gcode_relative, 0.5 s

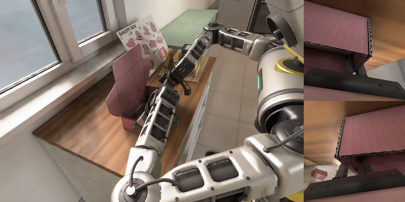R 476 -111 42, 59 -7 -80, -4 99 -12, 34. L 467 122 43, 59 2 -81, -3 100 0, 9. Base. Camera 199 489 525, 37 -69 -63, -90 -43 -5

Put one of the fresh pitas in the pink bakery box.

T1 G91 G1 X-37.4 Y-29.8 Z84.6 A8.3 B5.4 C-11.8 S34.1
T2 G91 G1 X-1.4 Y-0.3 Z4.8 A0.0 B0.0 C0.0 S28.2
